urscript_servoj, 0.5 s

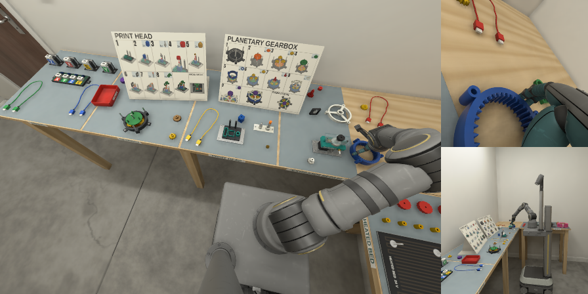R joints 57 48 19 90 -78 26 87, 445 -400 20, 0 -1 -100, 39 -92 0, 81, tips 13 -22 97, 18 98 99, 3 98 99. Torso joints 595. Base. Camera 2 170 686, 46 9 -89, 19 -98 0
servoj([0.9891, 0.8426, 0.3241, 1.5675, -1.3623, 0.4464, 1.5116])
rq_move(0)
set_thumb([0.013, -0.022, 0.097])
set_index([0.018, 0.098, 0.099])
set_middle([0.003, 0.098, 0.099])
set_torso([0.595])
set_base([0.000, 0.000, 0.0000])

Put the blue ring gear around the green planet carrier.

servoj([1.1501, 0.6209, 0.5307, 1.6219, -1.1011, 0.5917, 1.2061])
set_thumb([0.013, -0.015, 0.099])
set_index([0.017, 0.087, 0.103])
set_middle([0.004, 0.095, 0.100])
